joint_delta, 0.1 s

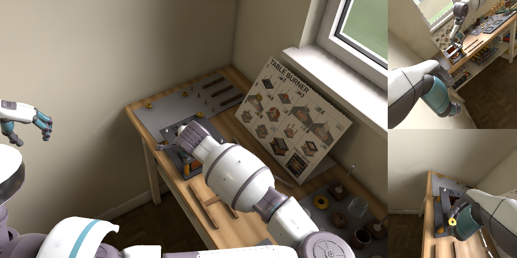R joints 87 78 -65 131 58 -65 48, 600 -305 135, 0 1 -100, 99 17 0, 18, tips 21 38 153, 33 77 155, 9 77 154. L joints 121 75 -83 137 97 -60 4, 500 178 255, 1 0 -100, -50 86 -1, 58, tips 21 -19 153, 30 -97 154, 6 -97 155. Torso joints 452. Base. Camera -123 -447 1100, 66 10 -75, 15 -99 0

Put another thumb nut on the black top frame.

R479438526529388295770485t502511497i499494498m500495498 L500500500499500500499499t500500500i501500500m500500499 B500500500
